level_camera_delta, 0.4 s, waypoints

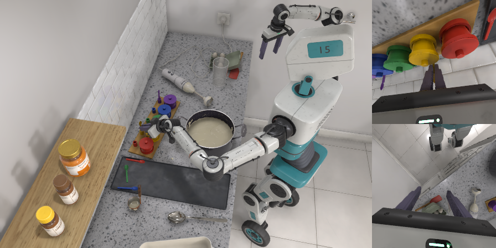R 437 1126 1412, -4 100 6, -86 0 -50, 85. L -236 1336 1071, -64 62 45, -58 0 -82, 6. Base. Camera 2320, -1 77 63, 100 1 0

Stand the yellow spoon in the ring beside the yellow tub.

R500500500 L500500500500500500519 B500500500
